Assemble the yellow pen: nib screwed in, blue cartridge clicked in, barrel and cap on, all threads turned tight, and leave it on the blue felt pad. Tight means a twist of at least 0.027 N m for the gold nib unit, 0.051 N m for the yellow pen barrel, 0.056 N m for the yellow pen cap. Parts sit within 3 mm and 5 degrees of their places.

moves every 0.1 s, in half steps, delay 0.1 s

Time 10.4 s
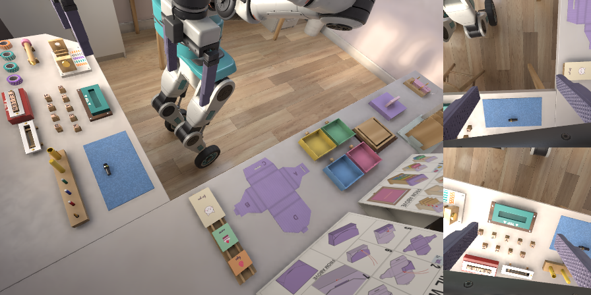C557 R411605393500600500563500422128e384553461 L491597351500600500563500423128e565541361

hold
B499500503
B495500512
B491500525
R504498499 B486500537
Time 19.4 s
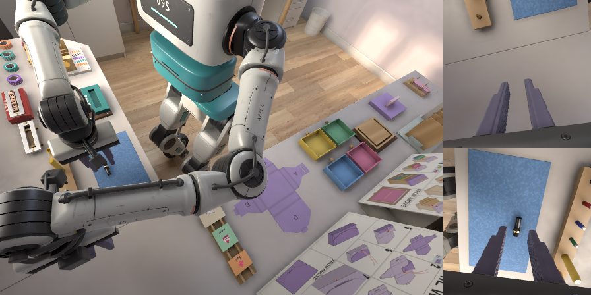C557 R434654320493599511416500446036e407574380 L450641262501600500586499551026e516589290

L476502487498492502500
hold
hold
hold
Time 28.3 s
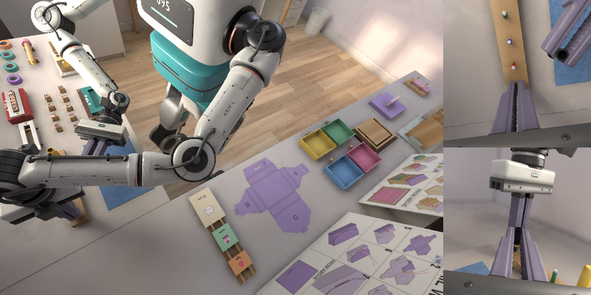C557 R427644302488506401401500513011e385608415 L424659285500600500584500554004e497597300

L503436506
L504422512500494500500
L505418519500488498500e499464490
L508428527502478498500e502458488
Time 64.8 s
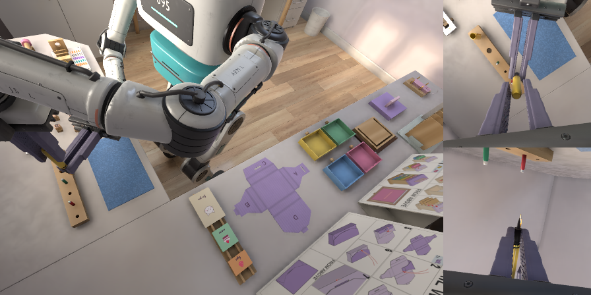C557 R423631304480495402598499480011e412641441 L423617305501600501595499533022e496562297

L500500500498382498500
L500498500500392500500e498488502
L500500500500434500500
L500500500500476500500
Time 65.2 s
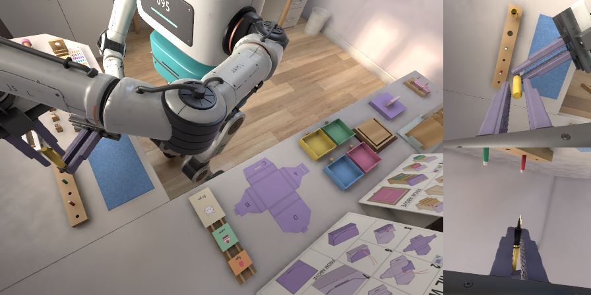C557 R423631304480495402598499480011e412642441 L423617305501600501548499587022e496560297

hold
L500500500
L500500500500502500488
hold
hold
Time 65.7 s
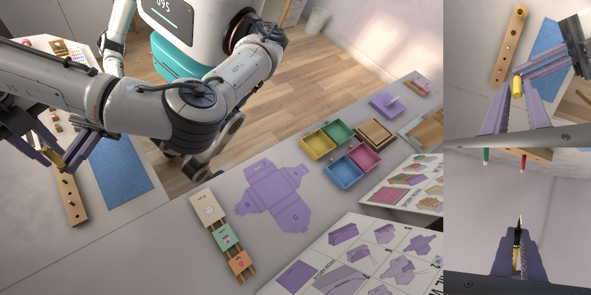C557 R423631304480495402598499480011e412642440 L423617305501600501547498588022e496560297

hold
hold
hold
L500500500500508500496
L500500500500548500505
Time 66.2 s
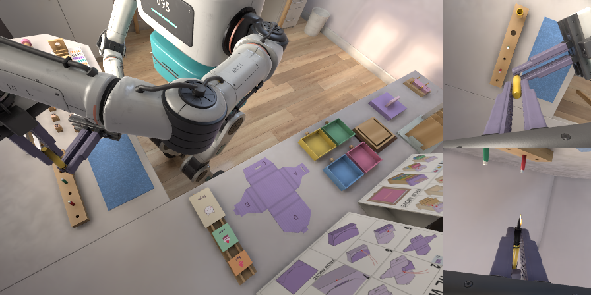C557 R423631304480495402598499480011e412642440 L423617305501600501548499588014e496560297

L500500500500594500500
L500500500502614500500
L500500500502616500500e500500500
L500500500502616500500
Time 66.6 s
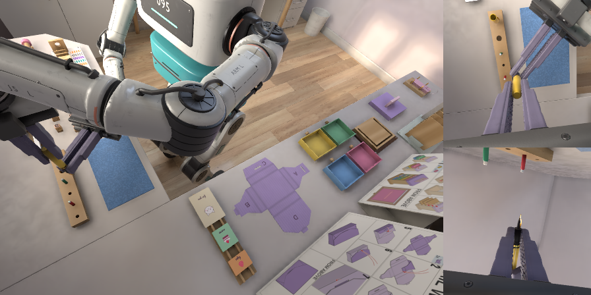C557 R423631304480495402598499480011e412642441 L423617305501600501593499537014e496561297

L502500500502618500500
L502502500502618500500
L500500500500618500500e500502500
L500500500500616500500
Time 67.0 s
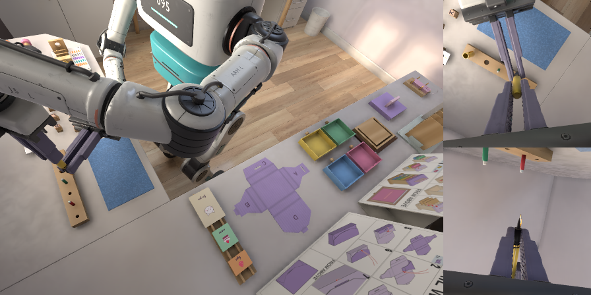C557 R423631304480495402598499480011e412642441 L423617305501600501587500450014e496563297

L502500500500616500500
L502502500500618500500e498498500
L502500500500618500500
L500500500500618500500
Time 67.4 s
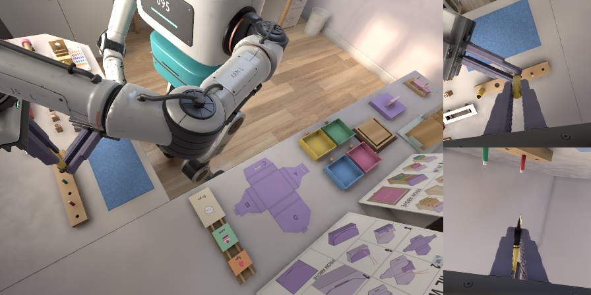C557 R423631304480495402598499480011e412642440 L423617305500600501515501401014e496563296

L502500500500618498500
L502500498500616498500e496500503
L502500498500616500500
L502500498500618500500
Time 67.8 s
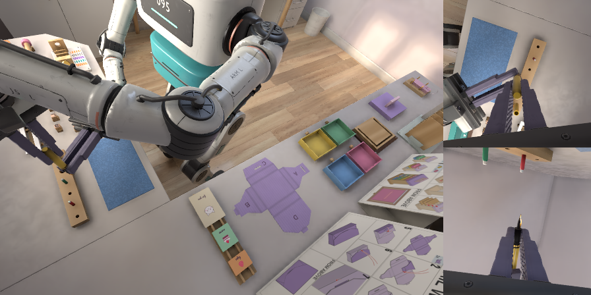C557 R423631304480495402598499480011e412642440 L423617305501600502432502426014e496564297

L502500498500618500500e498496500
L500502498500616500500
L502500498500616500500
L502502498500618500500
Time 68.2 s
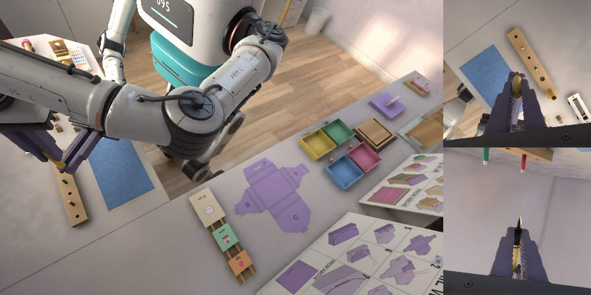C557 R423631304480495402598499480011e412641440 L423617305501600502400501507014e495564297

L500500498500618500500e502500500
L500500498500616500500
L500500498500616500500
L500502498500618502500
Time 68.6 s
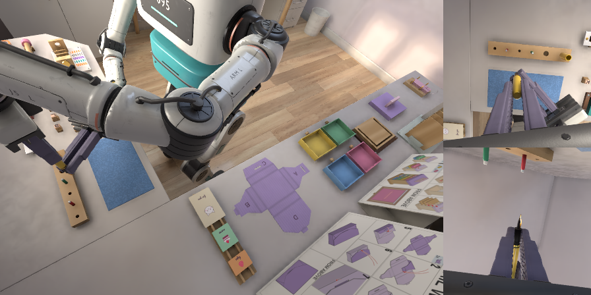C557 R423631304480495402598499480011e412641441 L423617305501600502443499582014e495565297

L500500498500610502500e502494500
L502500500500568500500
hold
hold
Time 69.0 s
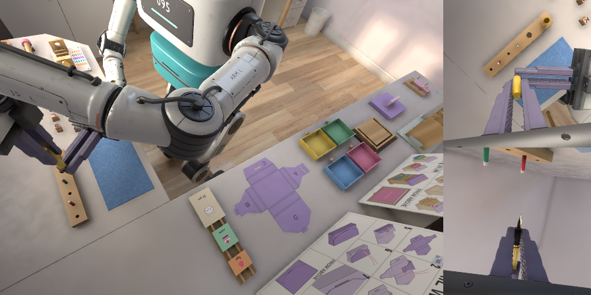C557 R423631304480495402598499480011e412642440 L423617305501600501503499600014e496564297

hold
L500502500500500500510
L500502500500500500508
L500500500
hold
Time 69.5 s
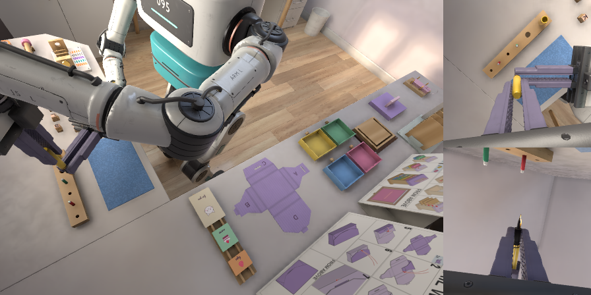C557 R423631304480495402598499480011e412642440 L423617305501600501503499600024e496565297

L500500500500492500500
L500500500498450500500
L500500500498406500500
L500500500500388500500
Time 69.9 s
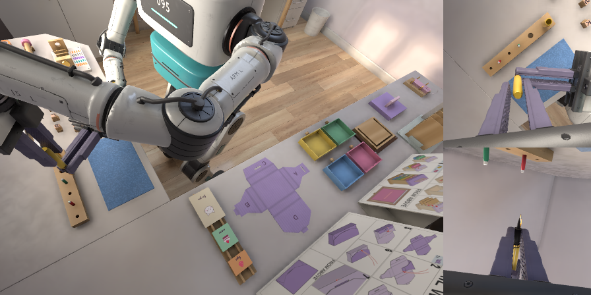C557 R423631304480495402598499480011e412642440 L423617305501600501477499597022e496565296

L498500500500384500500e500496500
L498500500500382500500
L500498500498382498500
L502500500500382498500e502498500
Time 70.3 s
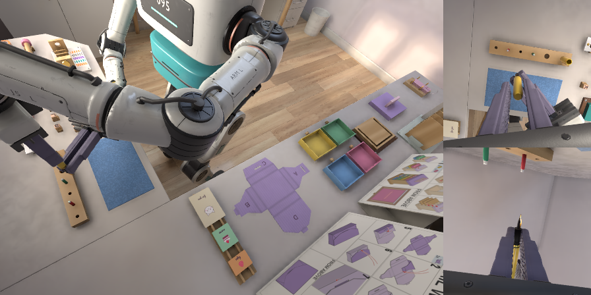C557 R423631304480495402598499480011e412641441 L423617305501600501410500543022e495565297

L500500500500384500500
L500500500498384500500
L500500502498382498500e498494502
L500500502500382498500
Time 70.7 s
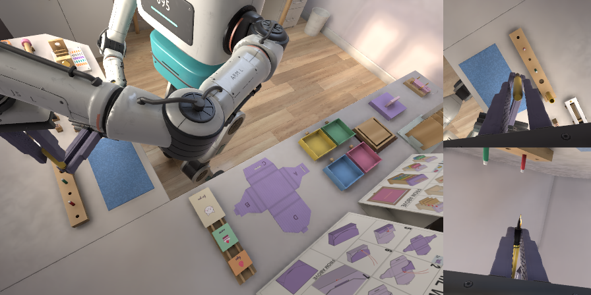C557 R423631304480495402598499480011e412641441 L423617305501600501410501457022e496564297

L500500500500384500500
L500500498498384500500e502496500
L500500498498382498500
L500500500500382500500
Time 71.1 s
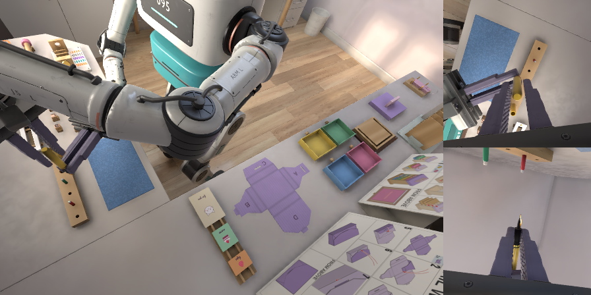C557 R423631304480495402598499480011e412642441 L423617305501600501477501403022e496563297

L500500502500382500500e502494500
L500500500500382500500
L500500500500384500500
L500500500500384500500
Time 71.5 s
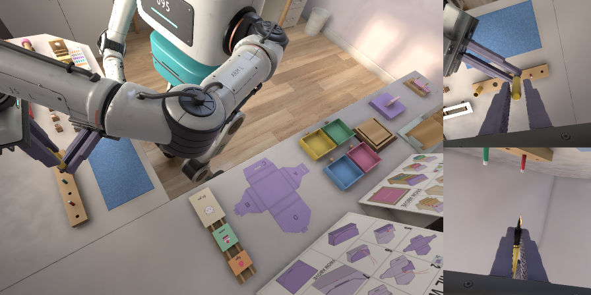C557 R423631304480495402598499480011e412642441 L423617305501600501562500422022e496563296

L500500500500382498500e498494502
L500500500498382498500
L500500500498384500500
L500500500500384500500e502496500
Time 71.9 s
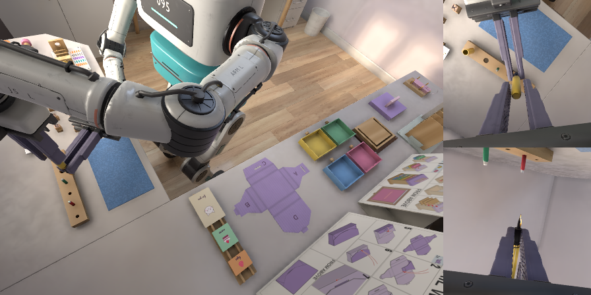C557 R423631304480495402598499480011e412642441 L423617305501600501600499500022e496562297

L500500500500382500500
L500500500498382500500
L500500500498392500500
L500500500500432500500e502492500
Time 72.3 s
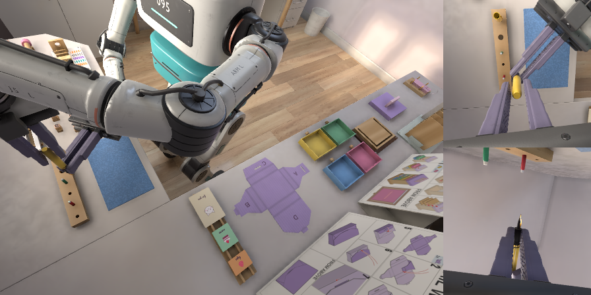C557 R423631304480495402598499480011e412642440 L423617305501600501563499577022e496562297

hold
hold
L500500500500500500500
hold
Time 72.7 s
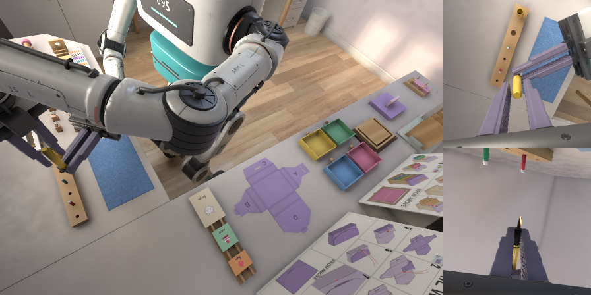C557 R423631304480495402598499480011e412641441 L423617305501600501547499588022e496561297

L500500500500500500488
hold
hold
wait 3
L500500500500508500496
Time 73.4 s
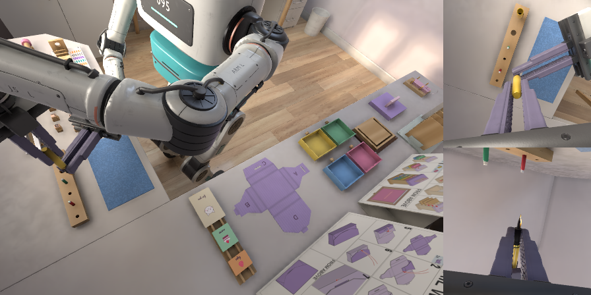C557 R423631304480495402598499480011e412641441 L423617305501600501547499588014e496561297

L500500500500550500505
L500500500500594500500
L500500500502614500500
L500500500502618500500e500502500
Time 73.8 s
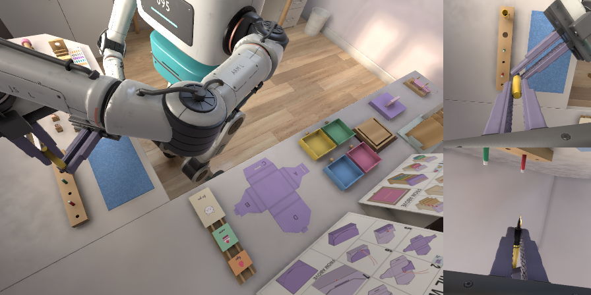C557 R423631304480495402598499480011e412641441 L423617305501600501582499557014e496562297

L500500500500616500500
R500500500 L500500500500616500500
L500502500502618500500
L500500500502618500500e502502500
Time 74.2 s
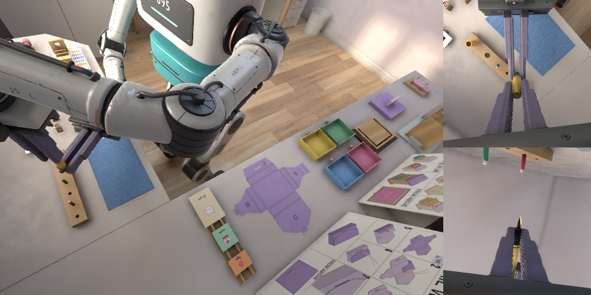C557 R423631304480495402598499480011e412641441 L423617305501600501596500471014e496563297

L502500500500618500500
L502500500500618500500
L502502500500616500500e500500500
L500500500500616500500
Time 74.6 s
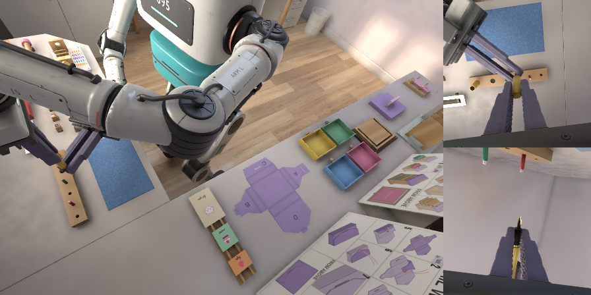C557 R423631304480495402598499480011e412641441 L423617305500600501537501407014e496563296

L500500500500618500500
L502500500500618500500
L502500498500616500500e500498500
L502500498500616500500
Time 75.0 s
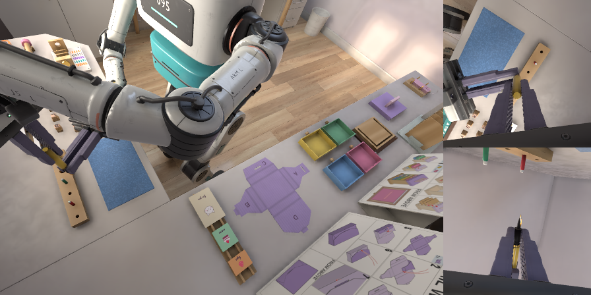C557 R423631304480495402598499480011e412641440 L423617305500600502450502413014e496564296

L502500498500618500500
L502500498500618500500e502498500
L502500498500616500500
L502500498500616500500
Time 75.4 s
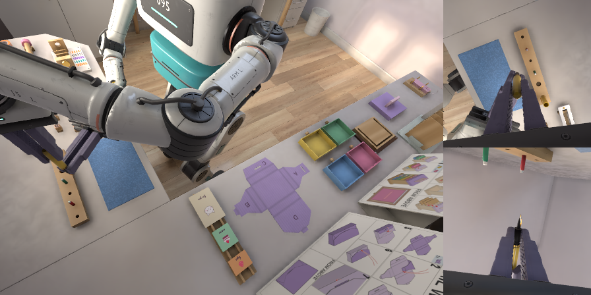C557 R423631304480495402598499480011e412641440 L423617305501600502401501485014e496564296

L500500498500618500500
L500500498500618500500e502500500
L500500498500616502500
L502500498500616502500
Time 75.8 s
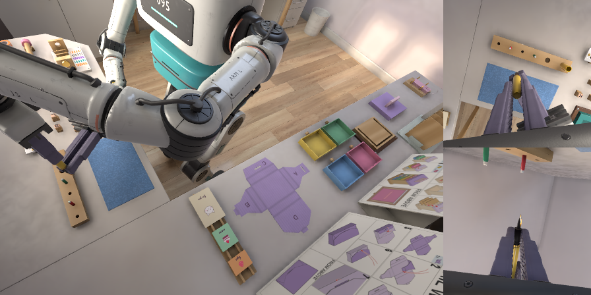C557 R422631304480495402598499480011e412641441 L423617305501600502426500568014e495565296

L500500498500618500500e498498502
L500500498500610500500
L500500500500568500500
L500498500
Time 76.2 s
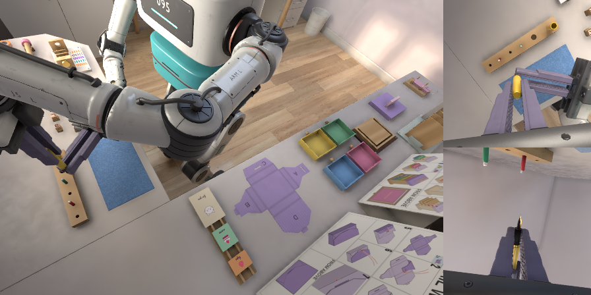C557 R423631304479495402598499480011e412642440 L423617305501600501499499600014e495565297

hold
hold
L500500500500500500510
L500500500500500500508
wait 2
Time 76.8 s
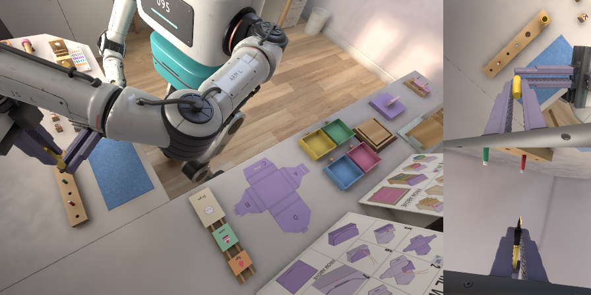C557 R423631304480495402598499480011e412642440 L423617305501600501503499600014e495565297

hold
hold
L500500500500478500500
L500500500498440500500
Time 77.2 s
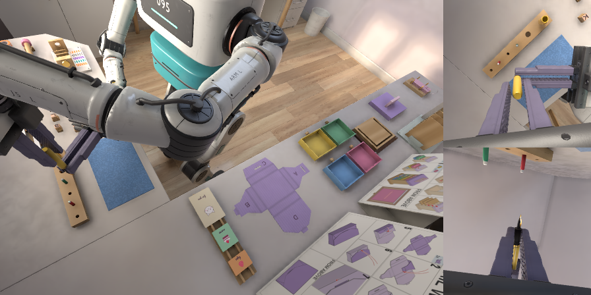C557 R423631304480495402598499480011e412642440 L423617305501600501496499600022e495565297

L500500500498412500500e500494500
L500500500500404500500
L500500500500404500500
L500502500500404500500
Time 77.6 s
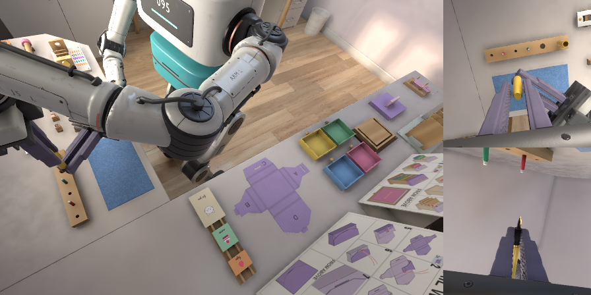C557 R423631304480495402598499480011e412642440 L423617305501600501433500574022e496565297

L500500500498404500500e498492500
L500500500498404498500
L500500500500404500500
L500500500500404500500
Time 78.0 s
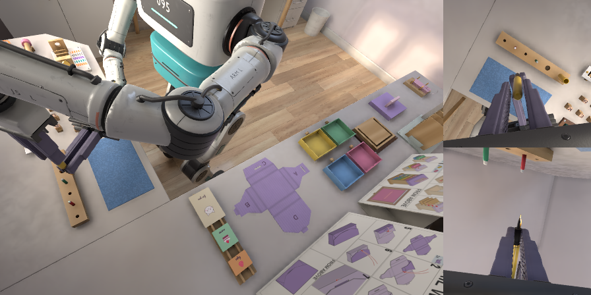C557 R423631304480495402598499480011e412642440 L423617305501600501400500510022e496565297

L502500500500426500500
L500500500500464500500
hold
hold
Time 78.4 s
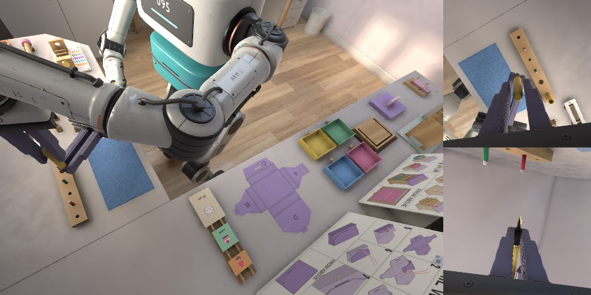C557 R423631304480495402598499480011e412642440 L423617305500600501403501476022e496565296

hold
L500500500500500500488
hold
hold
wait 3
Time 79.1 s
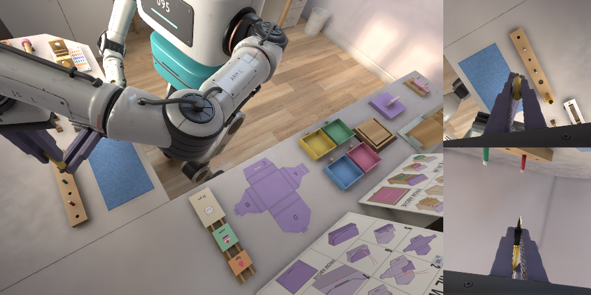C557 R423631304480495402598499480011e412642440 L423617305500600501403501476014e496565296

L500500502500528500500
L500500502500574500496e500494500
L500500500500606500505
L500500500500616500500
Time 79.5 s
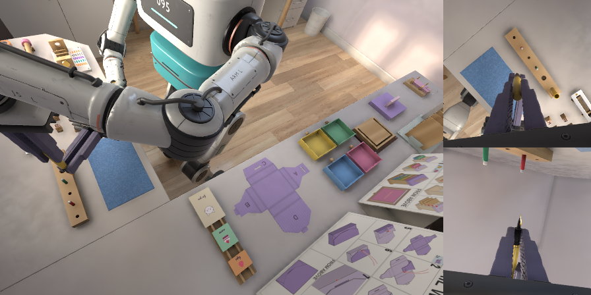C557 R423631304480494402598499480011e412641441 L423617305501600501401500513014e496564296

L502502500502616500500
L502500500502616500500e500500500
L500500500500616500500
L500500500500618500500
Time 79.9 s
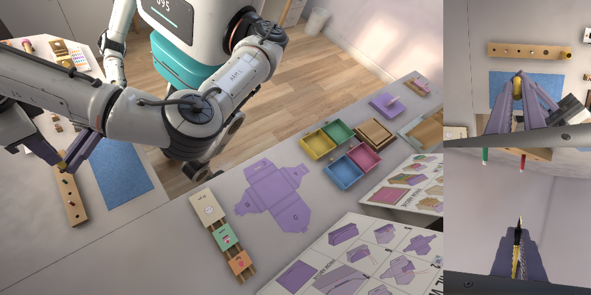C557 R423631304480495402598499480011e412642441 L423617305501600501447499585014e495565297

L502500498500592500500
L502500498500544500500
hold
hold
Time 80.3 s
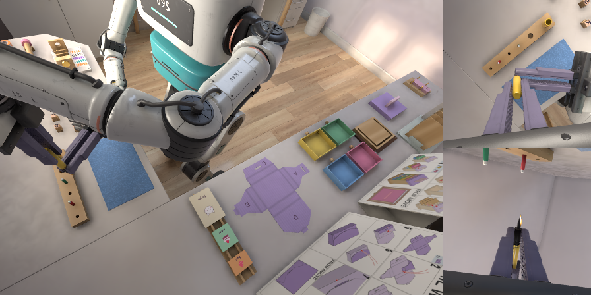C557 R423631304479495402598499479011e412642440 L423617305501600501497499600014e495566296

R500500502500500500521
hold
hold
hold
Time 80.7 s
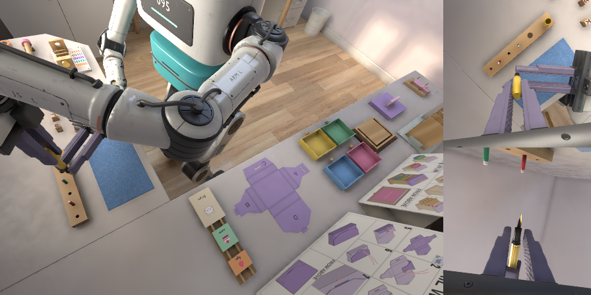C557 R423631304479495402598499479032e412642441 L423617305501600501497499600014e495566296

hold
R501500506
R504500512
R506502523500500502500 L500500500500496500500
R505504534501500508500 L500500500500490500500
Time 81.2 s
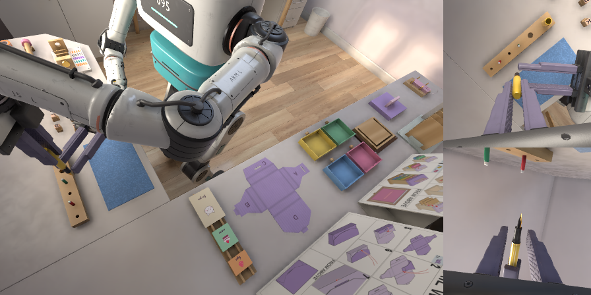C557 R423631306479495402598499479032e412642443 L423617305501600501497499600014e495566297

R499504535508504525500 L500500500500472500500e502494500
R491506532515508546500 L500500500500450500500
R482508527522510567500e458476506 L500500500500426500500
R477510524529514585500e455472499 L500500500500408500500
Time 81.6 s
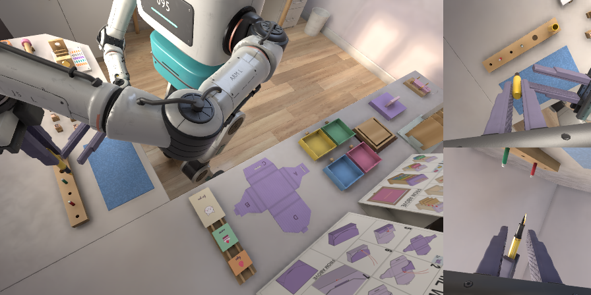C557 R422632313477497403594526477032e406639448 L423617305501600501468499595014e496565296

R473512522532514590500e461472494 L498500500498402500500
R473512524534512592500e463474495 L500500500498400500500
R473512524538510591500e465474493 L500500500500400500500
R475510522540510591500e468474491 L500500500500400498500
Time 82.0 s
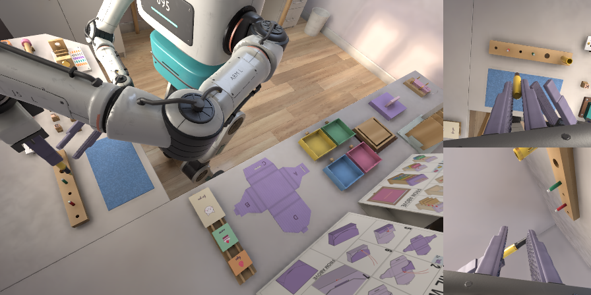C557 R416635319468501405551584484032e398633446 L423617305500600501412500547014e496565296

R473510522542510591500e472474490 L500500500500400498500
R473512522546508588500e472476490 L500500502498400500500
R473512524548506588500e474476488 L500500500498398500500
R475510524548506588500e476476487 L500498500500398500500
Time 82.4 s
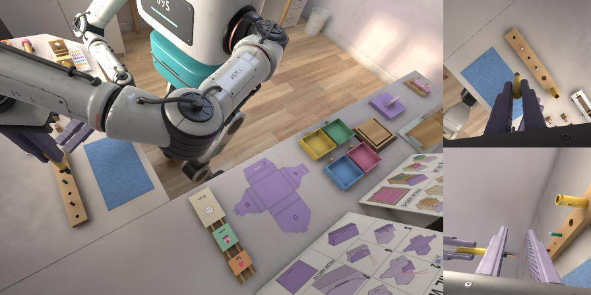C557 R410637324459507409485598514032e392627444 L423617305501600501404501473014e496565296

R475510522549504586500e478474485 L500498500500400500500
R473512522553504583500e478474485 L500500500500400500500
R473512524555502583500e478472485 L500502500500400498500
R475512522554502579500e482476485 L500500500500400498500
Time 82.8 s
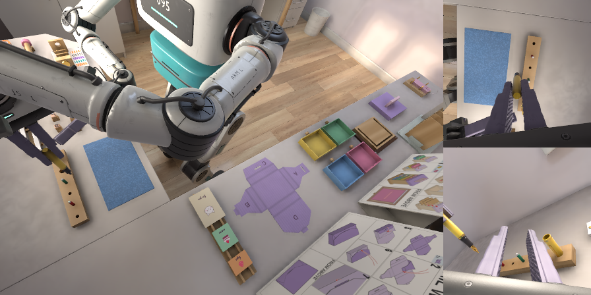C557 R405640329450511414432557546032e386621441 L423617305500600501450501413014e496564297

R476518516549500568500e487480484 L500500500500400500500
R479526509538500551500e492488485 L502500500498398500500
R482534499523500531500e500498488 L502500500500398500500e502494500
R486542488510500513500e506506489 L500500500500400500500
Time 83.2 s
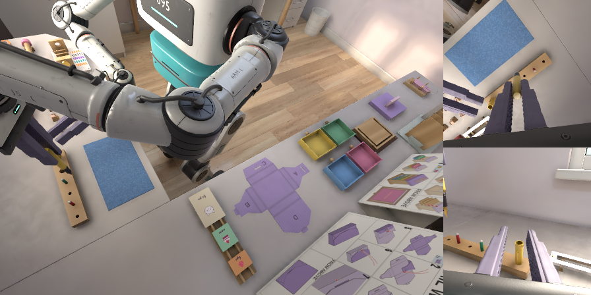C557 R400645332444514418418504557032e385618438 L423617305501600501525501403014e496563296

R487540484 L498500500500400500500
R489536483 L500500500500400500500
R489526483 L500500500500400500500
R490514485 L500500500500400500500e500492500
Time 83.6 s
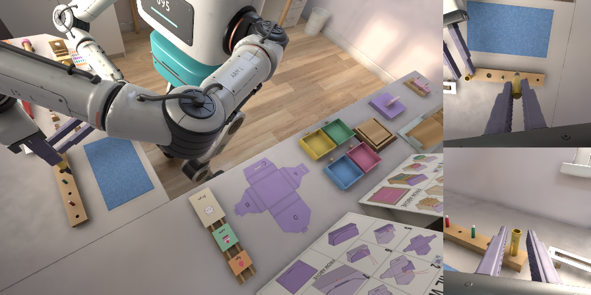C557 R397653328444514418418500557032e387620436 L423617305501600501585500447014e496564296

R492506489 L500500500500400498500
R495502493 L500500500498398498500
R497500496 L500500500498398500500
L500500500500400500500e504494499
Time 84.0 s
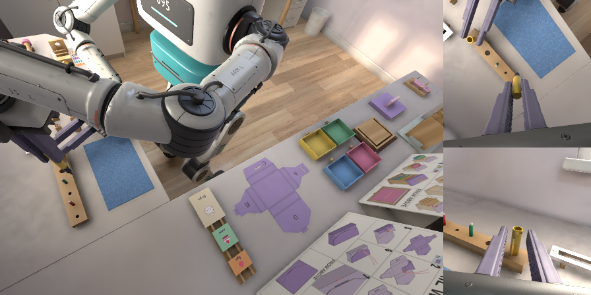C557 R395654326444514418418500557032e387620435 L423617305501600501598499522014e496563297

L500500500500406500500
L500498500498414500500
L500500502498434500500
L500500500500456500500
